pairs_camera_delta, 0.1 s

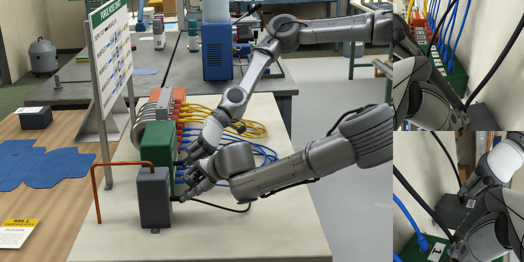R -29 90 1433, -74 60 29, -2 41 -91, 0, tips 17 42 135, 18 58 136, 7 48 68, -11 47 60. L -33 176 1312, -71 66 26, -3 33 -94, 0, tips 17 -42 134, 18 -59 137, 7 -48 68, -11 -46 60. Base. Camera 724, -5 -93 -37

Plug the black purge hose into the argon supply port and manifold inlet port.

R: position x=-2 y=+1 z=+1 rotation rx=+0.0 ry=+0.0 rz=+0.2 thumb thumb_x=-1 thumb_y=-5 thumb_z=-1 index index_x=-1 index_y=+6 index_z=-2 middle middle_x=+0 middle_y=-1 middle_z=+11 ring ring_x=+0 ring_y=-1 ring_z=+7 | L: position x=-1 y=+2 z=+1 rotation rx=+0.0 ry=-0.1 rz=+0.1 thumb thumb_x=-1 thumb_y=+5 thumb_z=-1 index index_x=-1 index_y=-5 index_z=-2 middle middle_x=+0 middle_y=+1 middle_z=+11 ring ring_x=+0 ring_y=+1 ring_z=+8 | base forward=+0 left=+0 turn_left=+0.0
